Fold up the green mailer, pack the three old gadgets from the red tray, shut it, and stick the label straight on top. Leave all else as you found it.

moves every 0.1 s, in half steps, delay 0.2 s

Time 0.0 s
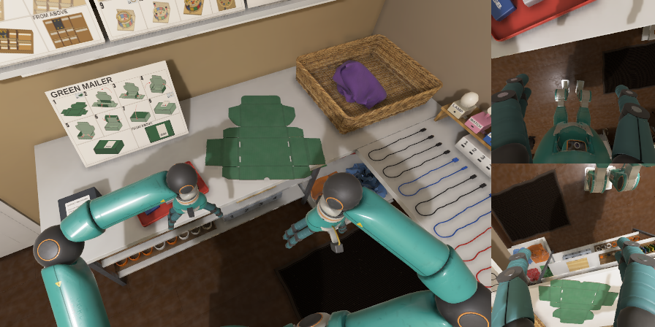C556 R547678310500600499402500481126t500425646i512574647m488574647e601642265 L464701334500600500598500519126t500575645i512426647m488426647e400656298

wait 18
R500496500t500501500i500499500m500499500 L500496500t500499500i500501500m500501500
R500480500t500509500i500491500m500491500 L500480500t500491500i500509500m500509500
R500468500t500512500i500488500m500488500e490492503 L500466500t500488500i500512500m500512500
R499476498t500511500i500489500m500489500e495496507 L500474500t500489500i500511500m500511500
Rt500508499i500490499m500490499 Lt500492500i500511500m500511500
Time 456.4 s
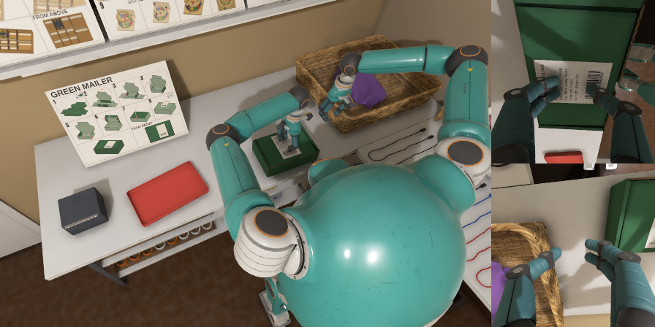C556 R589702440500600500408500461035t500474645i512526646m488525646e652619408 L544713416499600502537502407039t500529646i512472647m488472647e487651367

L506508481
L502516495
L502516499
L500512500
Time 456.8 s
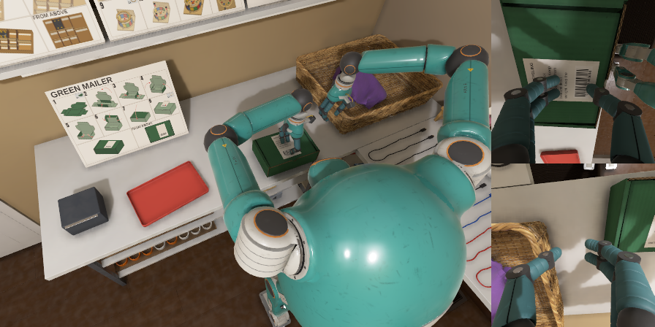C556 R589701440500600500408500461035t500474645i512526646m488525646e652619408 L545713412499600502537502407039t500529646i512472647m488472647e486651367

hold
hold
hold
hold
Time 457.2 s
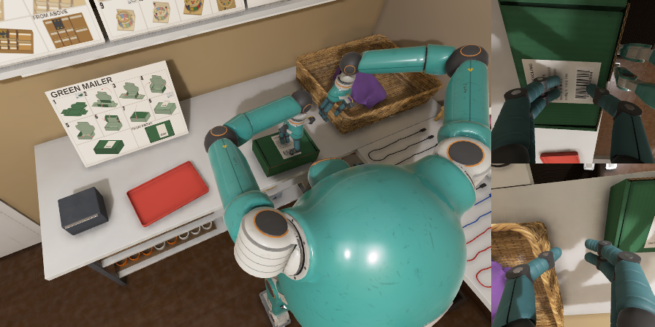C556 R589701439500600500408500461035t500474645i512526646m488525646e652619408 L545714412499600503537503407038t500529646i512473646m488473647e486652367

Lm500499500
hold
R501496502t500495500i500504500m500505500 Lt500504500i500495501m500495500
R501480502t500487500i500513500m500513500 L502500499t500514499i500485500m500485500
R500462500t500483500i500517500m500517500 L498484496t500520499i500479500m500479500
R500454500 L481454490t500514500i500478500
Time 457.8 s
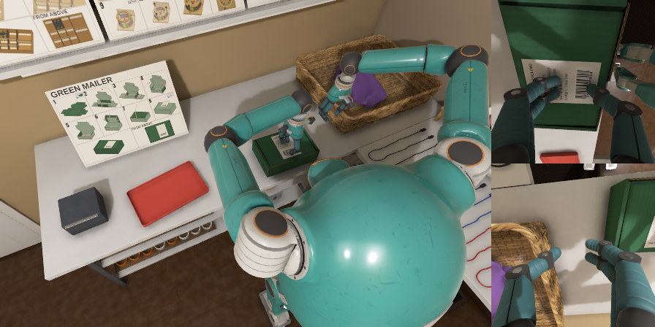C556 R589701439500600500408500461039t500471645i512527646m488527646e652619408 L545714412499600503537503407041t500530646i512472646m488471646e486652367

R500458500 L462434479t500505500i500492500m500494500
R497474499 L440444466t500499500i500501500m500501500e434468480
L425466455t500498500i500505500m500503500e420478467
L418476450
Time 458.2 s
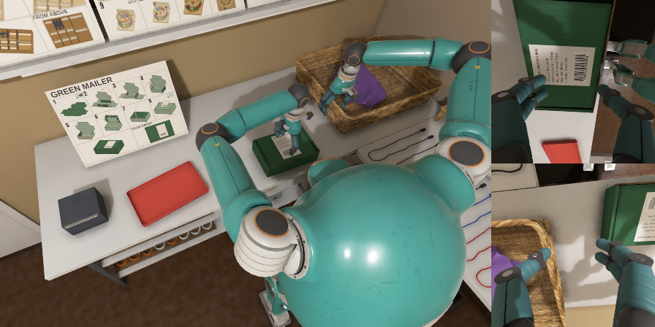C556 R589692440500600501408500461068t500457645i512542646m488542646e653615406 L540703409499600503537503407076t500546645i512452647m488454646e481648366

L415476449
L418476450497500499500m500501500
L418476450
L418476450
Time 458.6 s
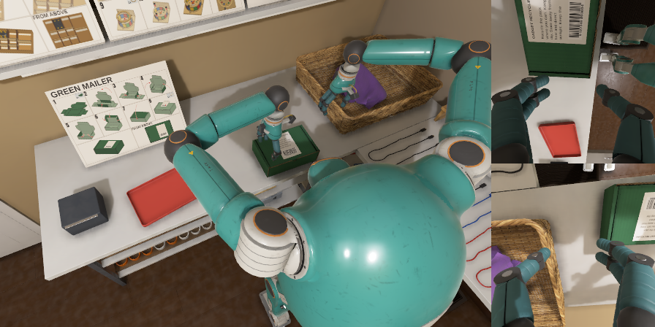C556 R588691440500600500408500461069t500456645i512543646m488543646e653615406 L522697398499600503537503407071t500544645i512456647m488456646e463645356

L422478455
L452486473
hold
R503502501
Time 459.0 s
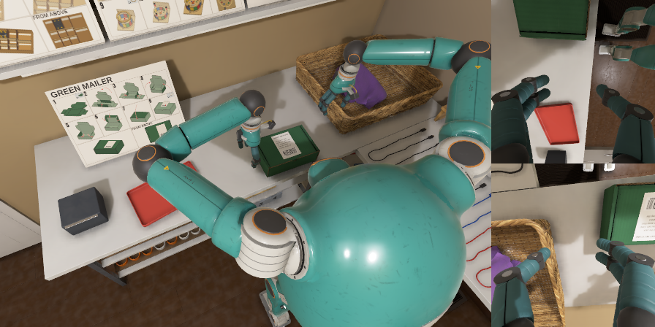C556 R588691439500600500408500461069t500456645i512543646m488543646e653615406 L505692387499600502537502407071t500544645i512456647m488457646e447641342

hold
R500500500
hold
hold
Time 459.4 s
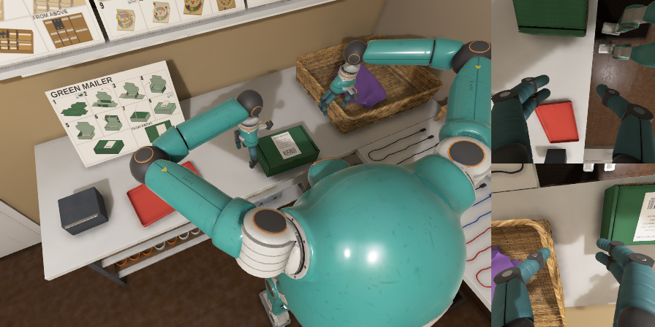C556 R589692440500600500408500461069t500456645i512543646m488543646e653615406 L505692387499600502537502407071t500544645i512456647m488457646e446641341

R498500501
hold
hold
hold
hold
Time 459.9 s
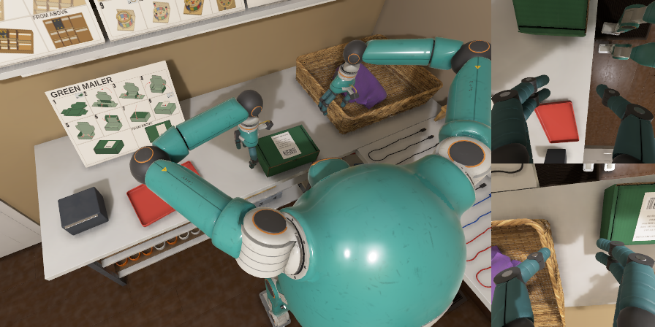C556 R588691440500600500408500461069t500456645i512543646m488543646e653615406 L505692387499600502537502407071t500544645i512456647m488457646e446641341

hold
hold
hold
hold
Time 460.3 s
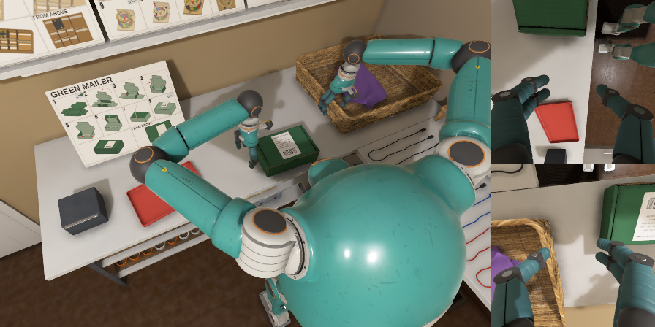C556 R588691440500600500408500461069t500456645i512543646m488543646e653615406 L505692387499600502537502407071t500544645i512456647m488457646e446641341

hold
hold
hold
hold
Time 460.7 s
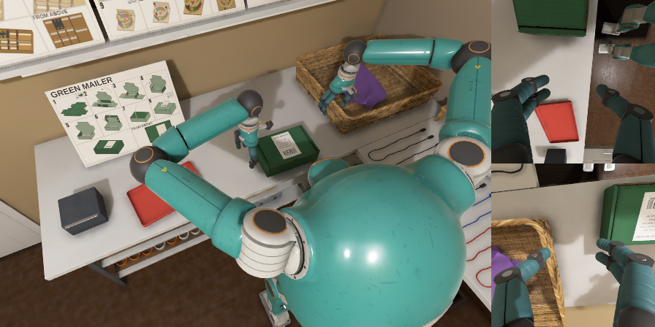C556 R588691440500600500408500461069t500456645i512543646m488543646e653615406 L505692387499600502537502407071t500544645i512456647m488457646e446641341

done
